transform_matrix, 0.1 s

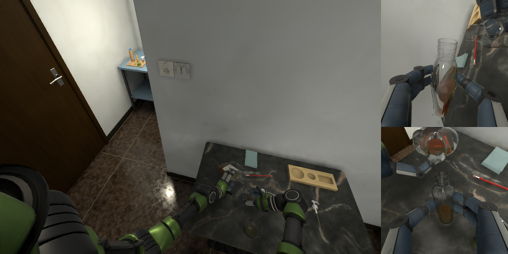R 530 -177 95, 48 45 -75, 72 -69 4, 30, tips 0 -24 144, 12 24 147, -12 23 147. L 599 -89 135, 87 -48 -9, -25 -27 -93, 37, tips 0 27 144, 12 -27 147, -12 -27 147. Base. Camera 111 21 982, 66 19 -72, 27 -96 0
right matrix: 0.504 0.719 0.478 0.530 0.558 -0.694 0.455 -0.177 0.659 0.037 -0.751 0.095; gripper: 0.030; thumb: 0.000 -0.024 0.144; index: 0.012 0.024 0.147; middle: -0.012 0.023 0.147
left matrix: -0.422 -0.246 0.872 0.599 -0.836 -0.265 -0.480 -0.089 0.349 -0.932 -0.094 0.135; gripper: 0.037; thumb: 0.000 0.027 0.144; index: 0.012 -0.027 0.147; middle: -0.012 -0.027 0.147
base: 0.000 0.000 0.000

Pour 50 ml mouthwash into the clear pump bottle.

right matrix: 0.504 0.719 0.478 0.530 0.558 -0.694 0.455 -0.177 0.659 0.038 -0.751 0.095; gripper: 0.016; thumb: 0.000 0.009 0.128; index: 0.012 -0.004 0.136; middle: -0.012 -0.003 0.136
left matrix: -0.423 -0.245 0.872 0.599 -0.837 -0.264 -0.480 -0.089 0.348 -0.933 -0.093 0.135; gripper: 0.022; thumb: 0.000 -0.005 0.130; index: 0.012 0.001 0.136; middle: -0.012 0.001 0.136
